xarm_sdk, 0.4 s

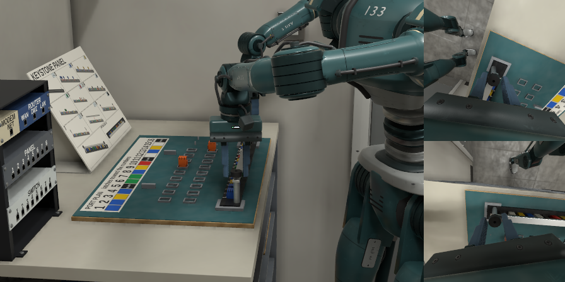R 184 -464 976, -1 1 -100, 12 99 1, 32. L 373 -64 976, 0 0 -100, 96 -29 0, 32. Base. Camera 837 1286 1487, -28 -91 -30, -96 30 -2
right.set_servo_cartesian([184.4, -463.9, 975.7, 179.5, -0.6, 173.3])
right.set_gripper_position(249)
left.set_servo_cartesian([373.3, -64.4, 976.4, 179.9, 0.0, 73.4])
left.set_gripper_position(246)
base.move(0.0, 0.0, 0.0)

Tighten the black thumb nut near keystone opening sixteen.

right.set_servo_cartesian([184.7, -463.8, 975.7, 180.0, -0.5, 123.1])
right.set_gripper_position(1)
left.set_servo_cartesian([373.5, -64.5, 975.6, 179.9, -0.1, 22.9])
left.set_gripper_position(0)
